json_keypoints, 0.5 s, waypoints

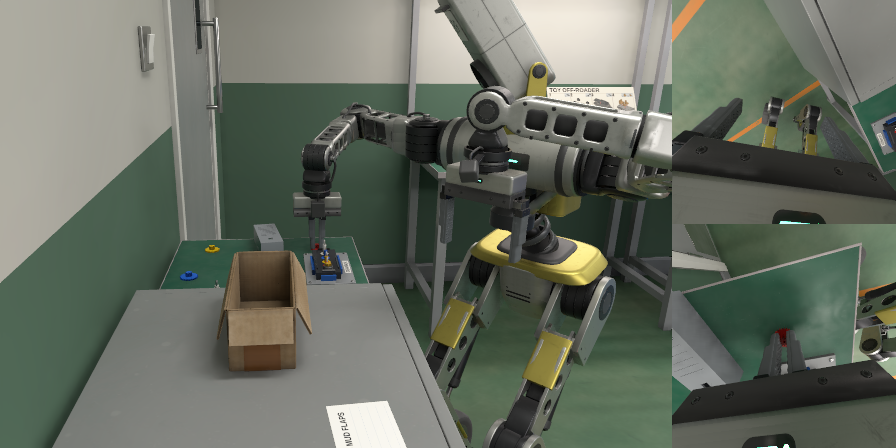R 226 -397 16, 0 0 -100, -75 66 0, 9. L 385 121 188, 0 0 -100, 0 -100 0, 110. Base. Camera 1168 551 503, -69 -65 -31, -69 73 1
{"right": {"points": [226.4, -397.5, 135.7, 237.4, -406.9, 15.7, 215.4, -387.7, 15.7]}, "left": {"points": [385.2, 121.1, 308.5, 385.3, 56.0, 188.5, 385.3, 186.0, 188.5]}, "base": [0.0, 0.0, 0.000]}

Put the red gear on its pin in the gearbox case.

{"right": {"points": [261.8, -350.8, 196.6, 269.5, -357.1, 76.6, 254.2, -343.8, 76.6]}}
